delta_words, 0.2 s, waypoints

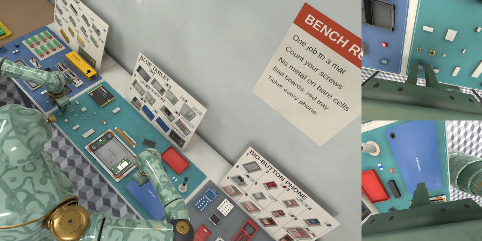R 34 1196 445, 0 100 0, -69 0 -72, 0. L -389 1244 804, 0 100 -1, 73 0 -68, 18. Base. Camera 1282, 13 84 53, 99 -15 0

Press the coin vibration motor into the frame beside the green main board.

R right 0 L down 3 tipaway 0 B500500500
